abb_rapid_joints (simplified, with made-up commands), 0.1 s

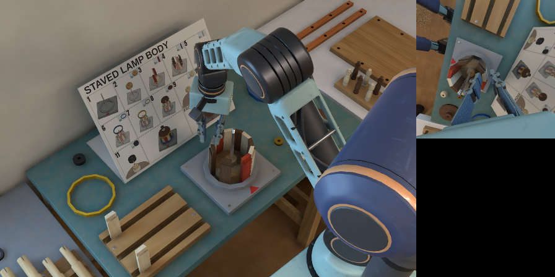R joints -22 32 -32 108 23 46 28, 497 -25 959, 1 0 -100, 76 65 0, 24. Torso joints 394. Base. Camera -162 518 2028, 48 -39 -78, -62 -78 1
MoveAbsJ [-22.4,31.9,-32.0,108.2,22.9,45.9,27.6], v10, fine, tool0;
g_MoveTo 24.1;
Set_torso [393.7];
Set_base [0.0,0.0,0.0];

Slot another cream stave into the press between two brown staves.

MoveAbsJ [-24.2,30.1,-27.7,108.3,18.4,46.0,18.1], v300, fine, tool0;
